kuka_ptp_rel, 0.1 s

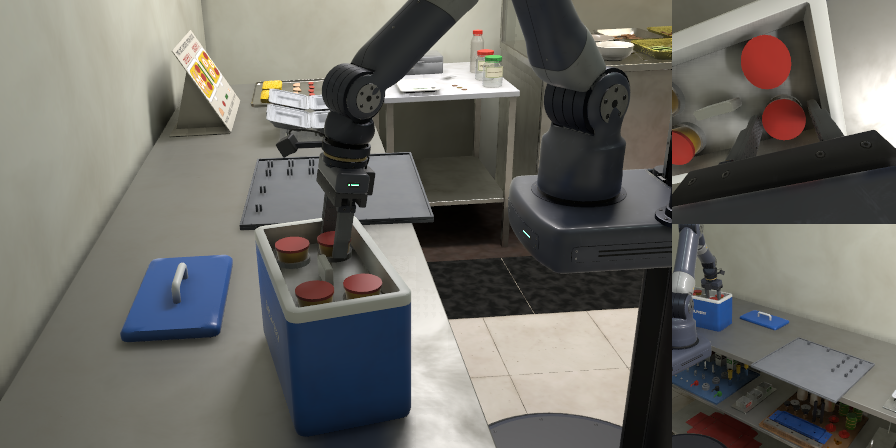R joints -27 40 85 -4 46 18, 512 223 176, 16 3 -99, 20 -98 0, 61. Torso joints 582. Base. Camera 541 1224 629, -3 -92 -39, -100 5 -4

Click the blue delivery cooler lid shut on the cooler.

PTP_REL {A1 0.00, A2 -1.11, A3 -0.43, A4 0.10, A5 1.53, A6 -0.14}
